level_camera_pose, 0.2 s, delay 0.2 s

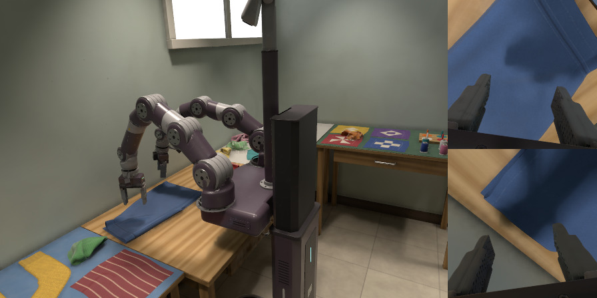R -371 595 1452, -18 97 13, 34 18 -92, 69. L -424 598 1141, -2 100 1, -100 -2 3, 72. Base. Camera 1485, -2 32 95, 100 7 0
R407649613482597513534518408069 L394649535498600501400498503072 B500500500

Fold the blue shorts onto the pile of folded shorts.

R405650609482598512512514402074 L404650538499600501402499482076
